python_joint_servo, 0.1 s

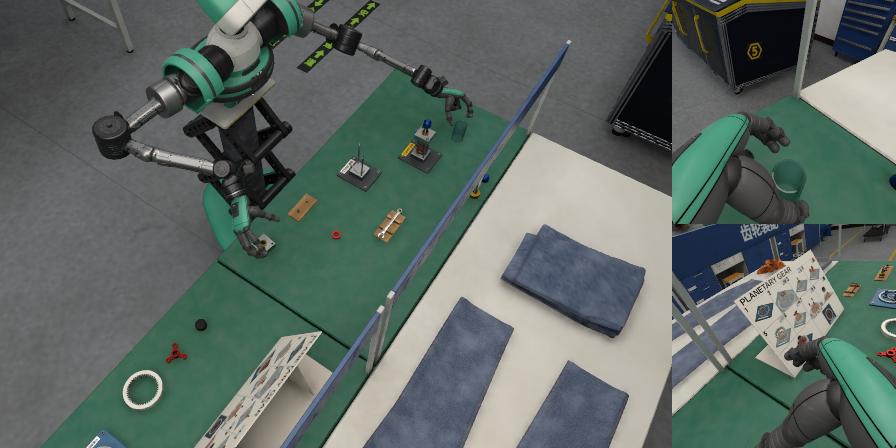R joints 57 98 -54 121 -139 54 -48, 526 -449 270, 70 26 -67, 34 -94 -2, 96, tips 15 -12 123, 21 106 124, 4 106 125, -13 107 122, -28 104 102. L joints 46 42 -31 69 18 -52 97, 702 428 106, 59 -27 -76, -41 -91 0, 66, tips 15 -6 124, 24 -87 126, 6 -87 125, -10 -40 66, -22 -39 59. Torso joints 272. Base. Camera 1125 -1017 1574, -30 45 -84, 82 57 2
right.servo_j([1.001, 1.710, -0.951, 2.111, -2.421, 0.945, -0.841])
right.gripper.move(0.096)
right.move_thumb(0.015, -0.012, 0.123)
right.move_index(0.021, 0.106, 0.124)
right.move_middle(0.004, 0.106, 0.125)
right.move_ring(-0.013, 0.107, 0.122)
right.move_little(-0.028, 0.104, 0.102)
left.servo_j([0.808, 0.735, -0.540, 1.210, 0.320, -0.905, 1.696])
left.gripper.move(0.066)
left.move_thumb(0.015, -0.006, 0.124)
left.move_index(0.024, -0.087, 0.126)
left.move_middle(0.006, -0.087, 0.125)
left.move_ring(-0.010, -0.040, 0.066)
left.move_little(-0.022, -0.039, 0.059)
torso.move(0.272)
base.move(0.000, 0.000, 0.000)

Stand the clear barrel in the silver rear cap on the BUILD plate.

left.servo_j([0.811, 0.728, -0.541, 1.197, 0.316, -0.897, 1.695])
left.move_middle(0.006, -0.088, 0.125)
left.move_ring(-0.010, -0.040, 0.067)
left.move_little(-0.021, -0.039, 0.059)
